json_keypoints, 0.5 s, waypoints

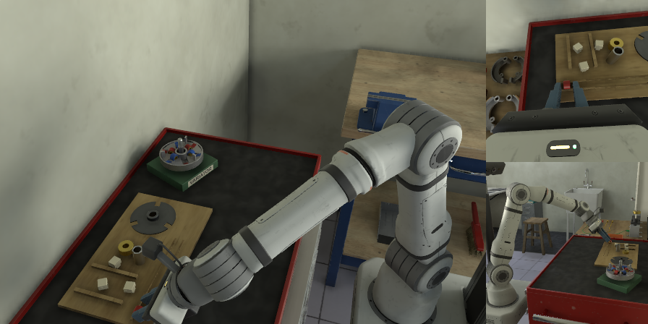R 556 339 36, 68 -1 -73, -1 -100 1, 23. Base. Camera 272 709 708, 21 -75 -62, -96 -28 0
{"arm": {"points": [474.8, 340.3, 124.4, 556.4, 360.6, 36.2, 556.1, 317.9, 36.5]}, "base": [0.0, 0.0, 0.000]}

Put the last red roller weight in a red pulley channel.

{"arm": {"points": [483.4, 339.8, 115.2, 565.0, 360.0, 26.9, 564.8, 317.3, 27.3]}, "base": [-0.2, 0.1, 0.001]}
